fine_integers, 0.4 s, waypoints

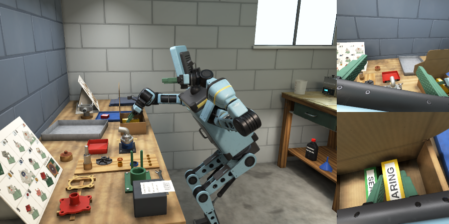R 590 -131 49, 61 -1 -79, -1 -100 0, 34. L 410 306 378, 97 -23 -7, -24 -95 -20, 110. Base. Camera 645 1644 578, -18 -95 -26, -98 18 1
59050,-13135,4856,29723,-146,10066,3388,40955,30635,37829,22309,-4905,21297,11000,0,0,0

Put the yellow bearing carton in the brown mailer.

59050,-13101,2737,29723,-146,10066,4588,40923,30678,37821,22303,-4903,21302,11000,-1,16,1
